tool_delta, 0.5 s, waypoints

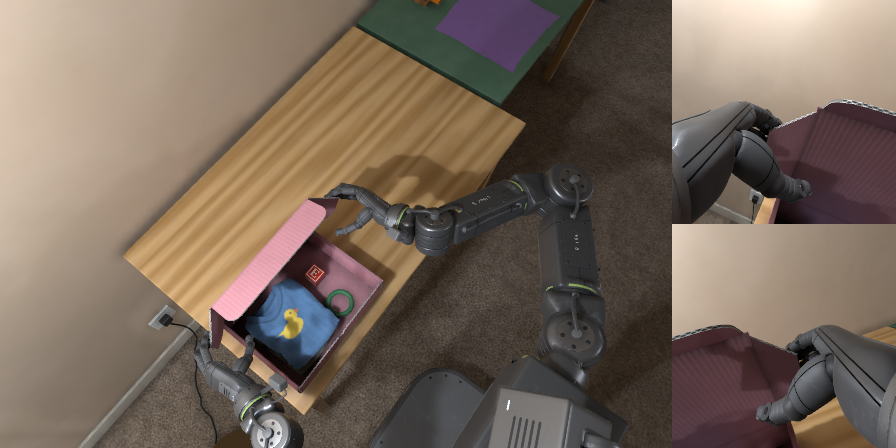R -36 876 400, -87 48 -13, -26 -20 94, 60, tips 13 3 104, 18 76 106, 3 76 105, -10 76 102, -23 77 91. L -230 876 153, -8 49 87, 98 21 -3, 60, tips 13 -3 104, 18 -77 105, 3 -76 105, -10 -76 102, -23 -78 91. Base. Camera 1116, -4 92 40, 100 4 0

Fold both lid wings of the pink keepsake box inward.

R506479504511500500499t500500500i500499499m500499500r500500500l500500500 L506521504488500501499t500500500i500501500m500500500r500500500l500501500 B500500500
